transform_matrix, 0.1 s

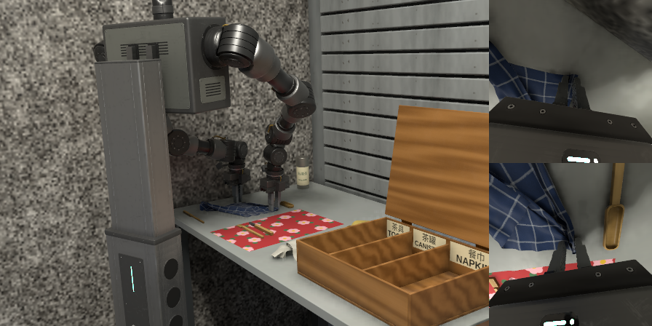R 499 -73 16, 3 9 -100, 96 -29 0, 19. L 531 123 15, 1 4 -100, 98 -18 0, 10. Base. Camera -1256 -1229 639, 79 58 -21, 58 -81 -6
right matrix: 0.292 0.956 0.027 0.499 0.952 -0.293 0.089 -0.073 0.093 0.000 -0.996 0.016; gripper: 0.019
left matrix: 0.180 0.984 0.009 0.531 0.983 -0.180 0.035 0.123 0.036 0.003 -0.999 0.015; gripper: 0.010
base: 0.000 0.000 0.000

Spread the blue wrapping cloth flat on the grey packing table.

right matrix: 0.292 0.956 0.027 0.501 0.952 -0.294 0.089 -0.074 0.093 0.000 -0.996 0.016; gripper: 0.013
left matrix: 0.179 0.984 0.010 0.534 0.983 -0.180 0.035 0.123 0.037 0.004 -0.999 0.015; gripper: 0.000
